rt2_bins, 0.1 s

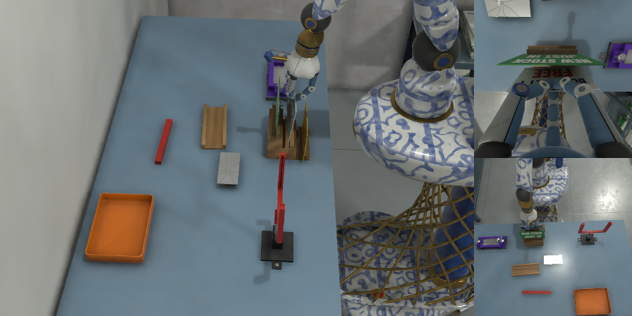R 390 -40 182, 15 0 -99, -49 -87 -7, 0, tips 0 -5 145, 5 3 145, -6 5 146. Base. Camera 469 1304 1296, 4 -70 -71, -100 -6 0

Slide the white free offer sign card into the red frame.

0 128 128 128 128 128 128 165 128 128 128 128 128 128 128 128 128 128 128 128
